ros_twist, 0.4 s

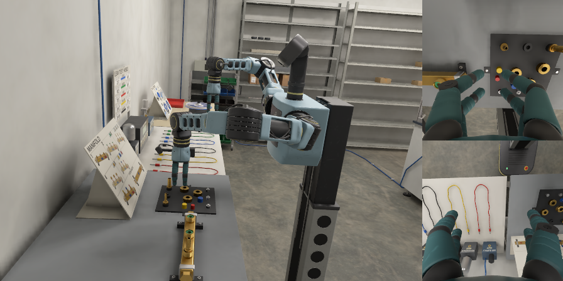R 363 -306 300, 0 0 -100, 0 100 0, 112, tips 19 -66 131, 19 66 131, -19 66 131, -19 -66 131. L 473 165 133, -1 1 -100, 3 -100 -1, 28, tips 19 22 131, 19 -22 131, -19 -22 131, -19 22 131. Base. Camera 396 1271 639, -2 -95 -30, -100 0 7

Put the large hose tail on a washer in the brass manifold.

right_twist: {linear: {x: 0.000, y: -0.001, z: 0.000}, angular: {x: 0.00, y: 0.00, z: 0.00}}
right_gripper: {position: 0.112}
right_thumb: {thumb_x: 0.000, thumb_y: 0.000, thumb_z: 0.000}
right_index: {index_x: 0.000, index_y: 0.000, index_z: 0.000}
right_middle: {middle_x: 0.000, middle_y: 0.000, middle_z: 0.000}
right_ring: {ring_x: 0.000, ring_y: 0.000, ring_z: 0.000}
left_twist: {linear: {x: 0.050, y: -0.226, z: -0.058}, angular: {x: 0.00, y: 0.00, z: 0.00}}
left_gripper: {position: 0.028}
left_thumb: {thumb_x: 0.000, thumb_y: 0.000, thumb_z: 0.000}
left_index: {index_x: 0.000, index_y: 0.000, index_z: 0.000}
left_middle: {middle_x: 0.000, middle_y: 0.000, middle_z: 0.000}
left_ring: {ring_x: 0.000, ring_y: 0.000, ring_z: 0.000}
cmd_vel: {linear: {x: 0.000, y: 0.000}, angular: {z: 0.000}}
